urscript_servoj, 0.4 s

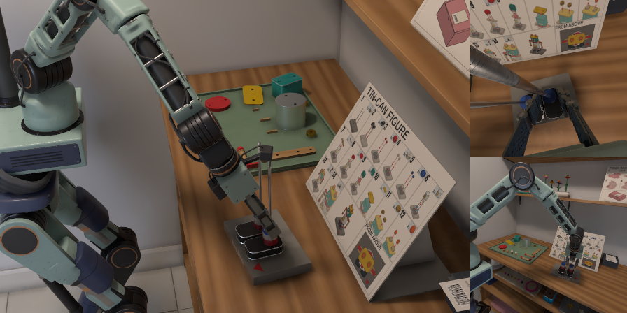R joints 54 41 -1 94 41 39 -94, 469 -414 99, 45 6 -89, 14 -99 0, 41. Torso joints 345. Base. Camera 222 -1551 1012, 14 83 -54, 98 -18 -4
servoj([0.9341, 0.7079, -0.0152, 1.6472, 0.7164, 0.6811, -1.6330])
rq_move(179)
set_torso([0.345])
set_base([0.000, 0.000, 0.0000])

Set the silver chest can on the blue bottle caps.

servoj([0.9382, 0.6880, -0.0203, 1.6538, 0.7096, 0.6954, -1.6284])
rq_move(178)
set_base([0.000, 0.000, -0.0003])
